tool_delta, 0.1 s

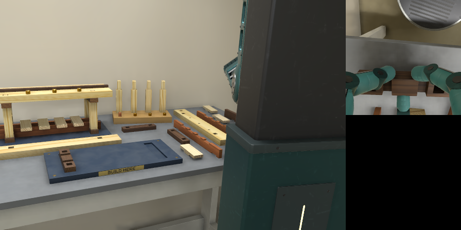R 273 378 1009, 0 100 0, -100 0 0, 31, tips 0 -21 152, 18 10 151, -25 15 153. Base. Camera 425, 1 28 96, 100 -5 0

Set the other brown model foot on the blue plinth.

R503535478500500480485t500504498i496501499m512492495 B500500500
